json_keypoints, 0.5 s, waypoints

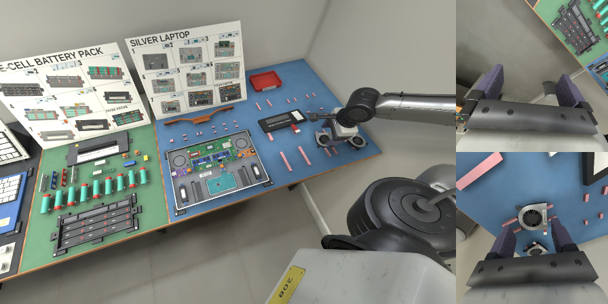R 164 -578 66, 5 -10 -99, 70 -71 11, 65. L 511 403 334, 0 0 -100, 0 -100 0, 94. Base. Head -48 62. Camera 203 -48 612, 31 -35 -88, -74 -67 0
{"right": {"points": [157.8, -566.5, 185.0, 134.4, -548.5, 61.3, 193.3, -608.4, 70.3]}, "left": {"points": [511.1, 403.1, 453.9, 511.2, 345.9, 334.0, 511.1, 459.9, 333.8]}, "base": [0.0, 0.0, 0.000], "head": [-0.838, 1.081]}

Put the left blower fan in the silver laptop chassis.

{"right": {"points": [152.3, -575.7, 175.7, 130.3, -557.4, 51.8, 187.0, -619.4, 61.4]}, "left": {"points": [511.2, 403.3, 453.8, 511.3, 346.2, 333.9, 511.2, 460.2, 333.7]}, "base": [-0.2, -0.2, 0.000], "head": [-0.837, 1.081]}
